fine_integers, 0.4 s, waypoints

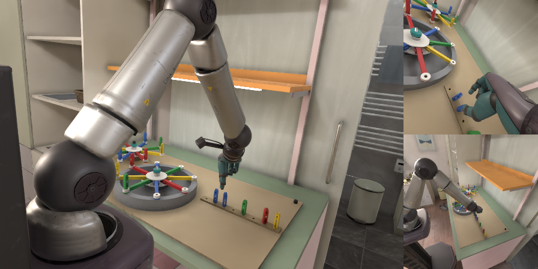R 584 -33 102, 5 2 -100, 87 48 5, 16, tips 15 25 124, 15 69 125, 6 43 74, -10 41 66, -22 40 60. Base. Camera -179 -339 483, 86 45 -26, 48 -87 8
58442,-3304,10154,15815,26805,631,1554,1537,2541,12426,1544,6890,12500,583,4301,7407,-997,4055,6637,-2183,3954,5951,0,0,0

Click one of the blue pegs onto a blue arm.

58500,-5149,8849,15425,27047,605,1583,1554,2549,12427,1480,6956,12478,570,4311,7430,-996,4055,6644,-2167,3956,5961,-3,3,-1
